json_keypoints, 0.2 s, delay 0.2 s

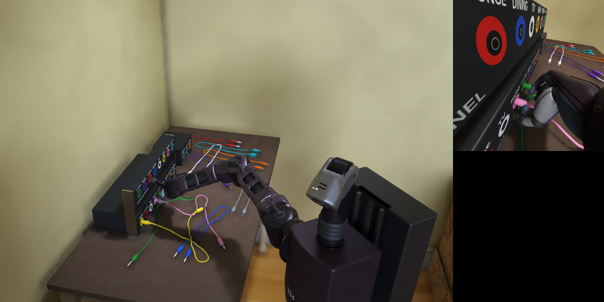R 224 -789 53, 43 -37 -82, -65 -76 0, 14, tips 13 21 91, 14 59 91, 6 36 60, -9 35 51, -18 33 46. Base. Camera 624 595 1054, -39 -78 -48, -90 44 1
{"arm": {"points": [172.1, -744.1, 152.0, 235.3, -775.6, 53.5, 213.1, -801.5, 53.4], "thumb": [12.9, 20.6, 90.5], "index": [14.1, 58.9, 91.4], "middle": [5.7, 35.7, 59.5], "ring": [-8.8, 34.7, 51.1], "little": [-18.2, 32.8, 45.8]}, "base": [0.0, 0.0, 0.000]}

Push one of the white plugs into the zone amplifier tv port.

{"arm": {"points": [117.2, -700.8, 192.1, 172.4, -726.1, 87.2, 150.5, -751.6, 87.2], "thumb": [13.2, 20.5, 90.6], "index": [14.3, 58.2, 91.7], "middle": [5.7, 36.0, 61.2], "ring": [-8.0, 33.0, 54.3], "little": [-17.7, 32.3, 49.7]}, "base": [-0.1, 0.1, 0.000]}
